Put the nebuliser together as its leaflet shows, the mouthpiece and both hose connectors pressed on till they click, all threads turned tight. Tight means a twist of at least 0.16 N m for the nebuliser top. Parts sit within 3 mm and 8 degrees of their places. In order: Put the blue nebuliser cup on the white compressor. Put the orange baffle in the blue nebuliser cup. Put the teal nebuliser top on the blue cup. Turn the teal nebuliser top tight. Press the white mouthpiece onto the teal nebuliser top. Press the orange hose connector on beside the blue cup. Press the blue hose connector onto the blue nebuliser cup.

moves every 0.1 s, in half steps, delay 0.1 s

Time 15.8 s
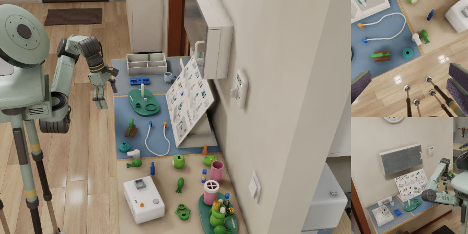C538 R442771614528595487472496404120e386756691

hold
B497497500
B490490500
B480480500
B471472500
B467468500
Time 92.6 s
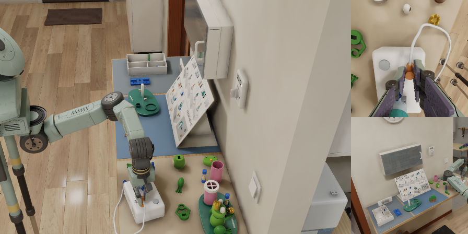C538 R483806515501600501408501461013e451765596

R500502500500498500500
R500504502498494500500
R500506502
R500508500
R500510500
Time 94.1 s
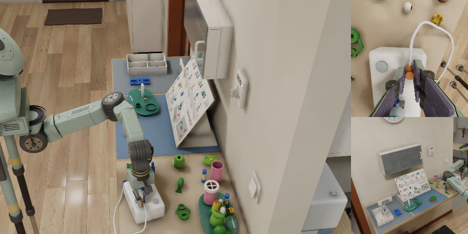C538 R482810515502600500409501458013e451766597

R500538500
R502502500500500500500
hold
hold
hold
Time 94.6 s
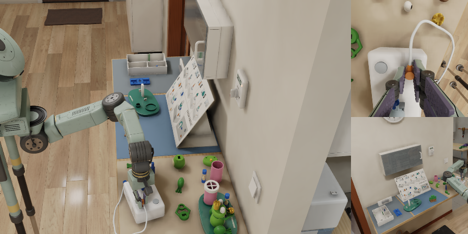C538 R482811515501600500409501458013e451767598

hold
hold
R500502500502500502514
hold
R500502500500500500500
hold
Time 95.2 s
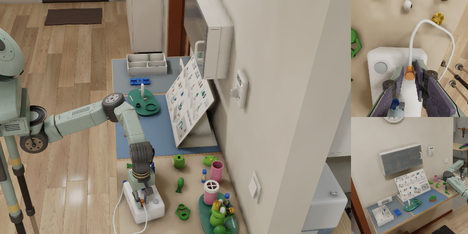C538 R483811515500600501409501458025e451767597

hold
hold
R500488500
R500462500
R496434504500502498500
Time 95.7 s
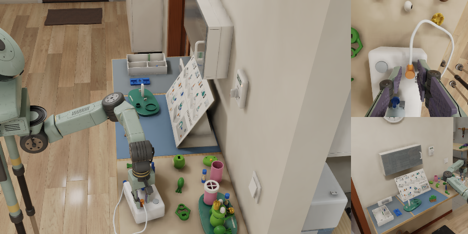C538 R483809515501600501409501458027e451766597

R487406514500508496500
R473398531502514494500
R454408554502518494500
R439440574502518494500
R428472589500518492500
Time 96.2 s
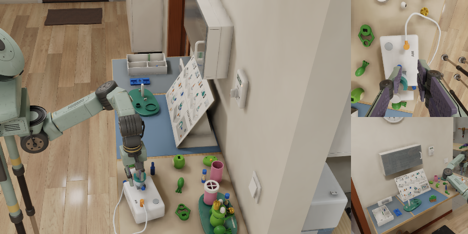C538 R475786523506600501405506468027e445755601

R426504595500518492500
R432536595502518494500e470534607
R442564590502518496500
R459588578500518496500
R476600559500518494500e467556581
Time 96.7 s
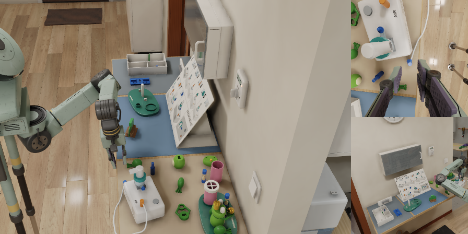C538 R458793548514599499402513484027e436760630

R492602540500516494500e466536561
R507592522500514496500e480532539
R514574511
R512548502500504500500
R506522500
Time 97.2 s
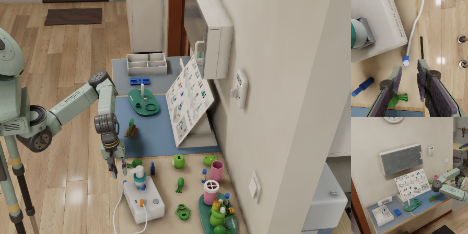C538 R458817555517598497402517496027e430771644

R502504500
hold
hold
R506516498
R512532498
R514542497498502500500
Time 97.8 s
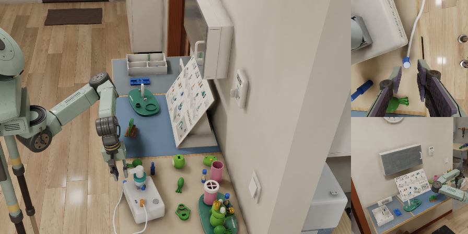C538 R459819555518598497402518497027e431773644

R514542497
R514536499
R510526498
R504514500
hold
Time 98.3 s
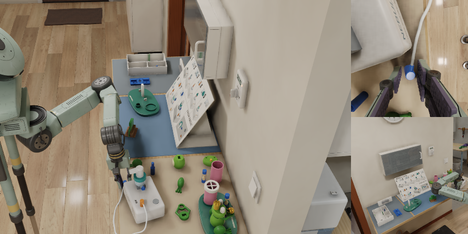C538 R462829555517598497402517497027e432778644

R500500500
hold
R500500500500500502472
hold
R500500500500500500500
hold
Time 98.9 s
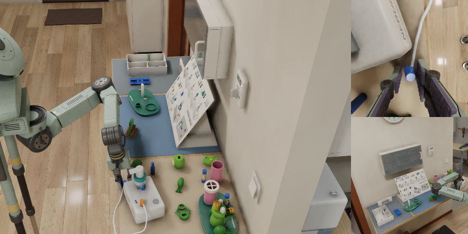C538 R462830555517599496401517497023e432779644

hold
hold
hold
hold
hold
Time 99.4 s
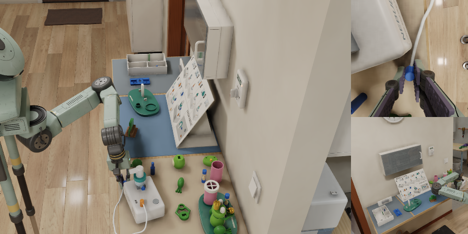C538 R462830555517598496401517497014e432779644

hold
R500496502
R502480508504500508500
R503460518505500514500
R507446524507500520500
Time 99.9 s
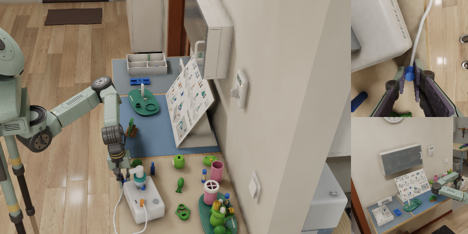C538 R462828555515599497401515497013e432778644

R513436527509500522500
R517426519507500516500
R518426509504502508500
R516424501502504502500
R514424495500506498500
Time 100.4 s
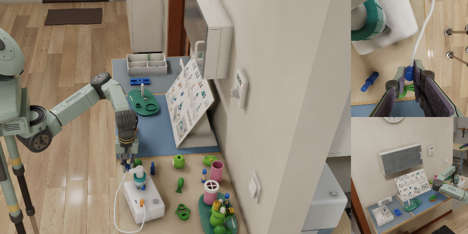C538 R466811561500600502400500498013e433770640

R510426492497512486500
R504424492489518474500
R498422488486524461500e475492523
R499424482486528457500
R503432474488530461500
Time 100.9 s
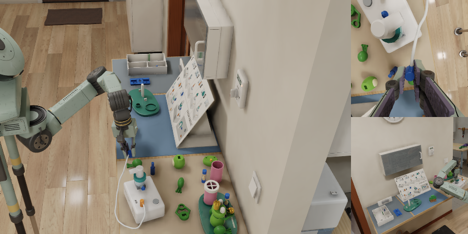C538 R468789558518598495402518512013e429763640

R511446464493528470500
R526462453495522480500
R540476442496516488500
R555494434496504498500
R563508432494490506500
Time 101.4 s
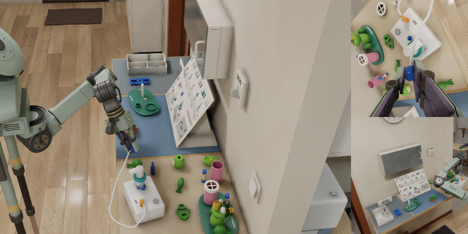C538 R473776547539590482415543531013e431761637

R562520440489472514500
R558526454487458517500
R541530474489450522500e526502455
R527530487491444524500
R516534495493444526500
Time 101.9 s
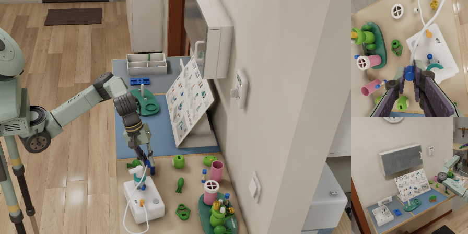C538 R488781534531594484405532503013e440759621

R506536496497444526500
R492542494503448528500
R483548487507454528500
R475552483511466526500
R469554483513478525500
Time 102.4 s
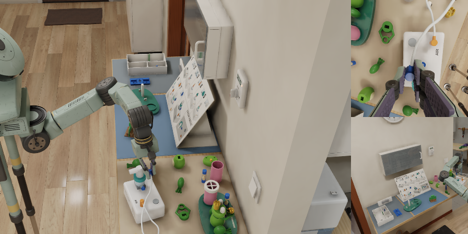C538 R488792532512599495411508456013e444759612

R474548491509490516500
R486536501506498510500
R494518504
hold
hold
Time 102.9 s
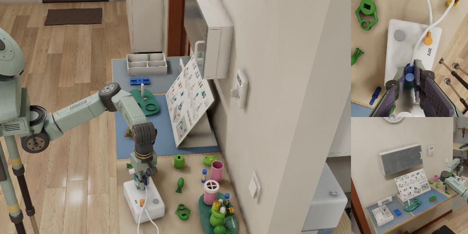C538 R483802530498600503415500448013e447762608

hold
R500502502
R500506504498502498500
R500506504
R500506504
R498508504
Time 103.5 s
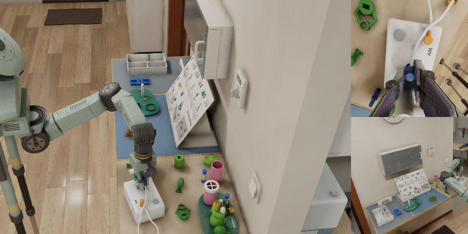C538 R483803530499600502414500449013e447762609

R498510506
R498510506
R498514508
R498516508
R498518510
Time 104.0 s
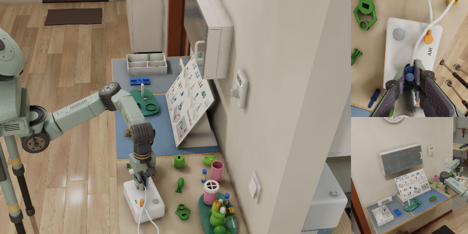C538 R482804531500600501414501448013e447763610

R498522512
R497526514
R497528514504498504500
R497530516504498504500
R497530516504496502500
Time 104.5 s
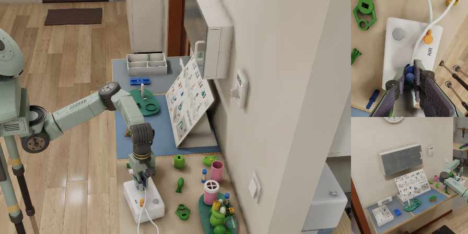C538 R482805531500600500415500447013e447763611

R495530518504496502500
R495532520506496504500
R495534522506496506500
R495538524508496506500
R493540524508496506500
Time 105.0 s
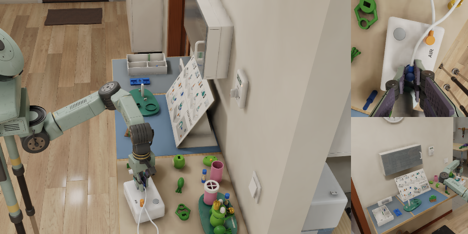C538 R482806531501600498417500444013e446764613

R493540524
R493538524
R497528516510504506500
R500518510510506506500
R500512504510508506500
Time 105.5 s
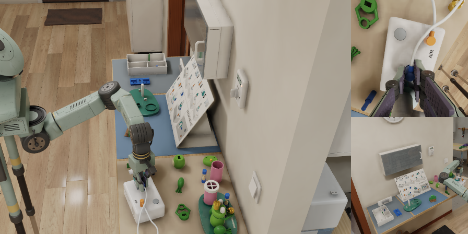C538 R482806531502600498417500444013e446764613

R502508502506508504500
R502506502504506502500
hold
hold
R498512512502500502500
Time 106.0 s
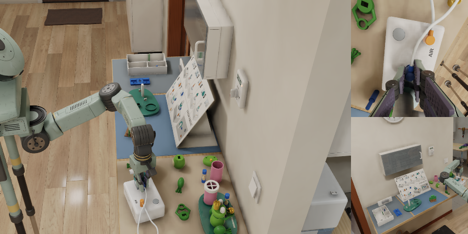C538 R482806530500600501415500447013e447764610

R495518518500496502500
R493522520502494502500
R493526520504492502500
R493530520506492504500
R493534522506492506500
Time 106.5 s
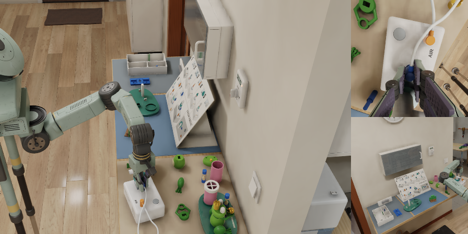C538 R482806531501600499417500444013e446764613

R493538524508494506500
R493542526510496506500
R491544526
R491548528
R491548530510498508500
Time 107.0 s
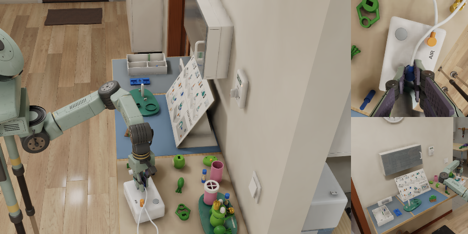C538 R482806531503600497419500441013e446764614

R502502502500500500500
hold
hold
hold
hold
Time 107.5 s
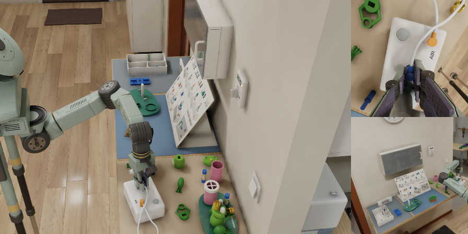C538 R483806531503600496420500441013e446764614

R500510506506500504500
R498514506510500506500
R498518508512500508500
R498520510512500508500
R495524514510500508500
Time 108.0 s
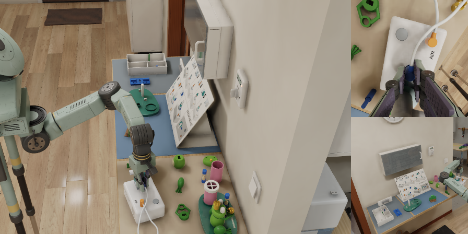C538 R483806530501600500419501441013e446763611

R495526516508500506500
R495530518508500506500
R493532520
R493532522506500506500
hold
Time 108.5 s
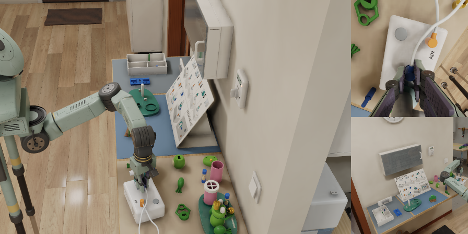C538 R483806530499600502420501441013e447763610

hold
R495532524510500506500
R495532528
R495532532512498508500
R497532534512496508500
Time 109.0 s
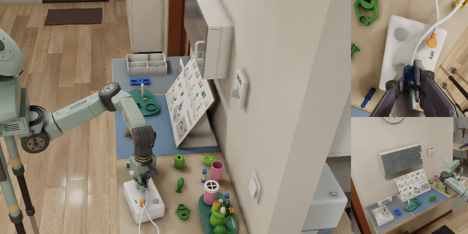C538 R483806530499600502420500441013e447763610

R495534534
R495536532512496506500
R495536530514496507500
R495538530514498509500
R495538530512508508500
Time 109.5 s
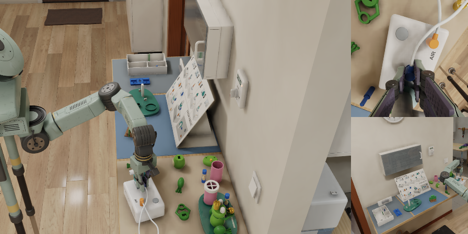C538 R483806531498600502421500439013e447763610

R495538532512516506500
R495538530512512506500
hold
R497538530510492506500
R497538532510484506500
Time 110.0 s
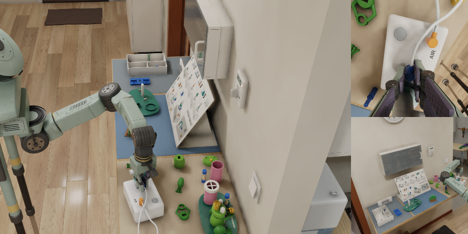C538 R482806531498600504417500444013e447763609

R497532528508486504500
R497532528508494504500
R497532528508506506500
R499532528510514506500
hold
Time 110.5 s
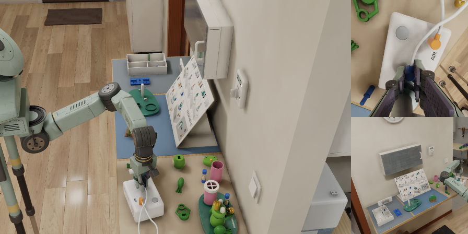C538 R482807531497600503420499440013e447763610

R499532526508504504500
hold
hold
hold
hold
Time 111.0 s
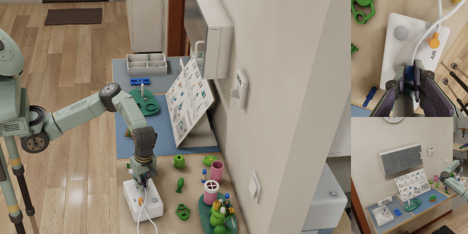C538 R482807531496600504417499444013e447763609

R501530524
R501526518506502502500
R501522514502502500500
R502518512500502498500
R500512510498502498500
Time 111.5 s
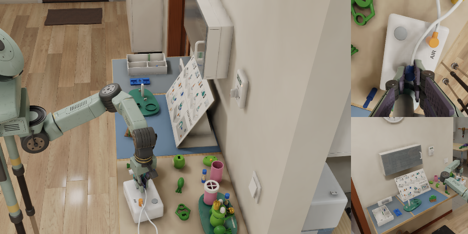C538 R482807531497600503417499445013e447764609

R502508506498502498500
R502504502496502498500
R500500498496502496500
hold
hold
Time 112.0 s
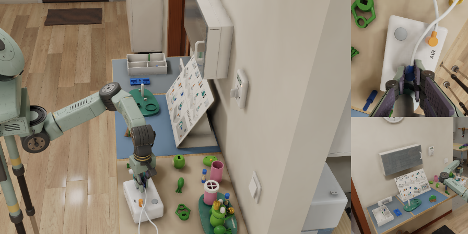C538 R482807531500600500416500446013e447764612

hold
hold
R502500498498500500514
hold
hold
hold
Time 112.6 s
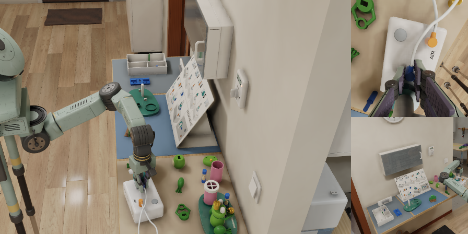C538 R482807530500600500416500446018e447764612

hold
hold
R500492500
R498472500
R498456498498500496500
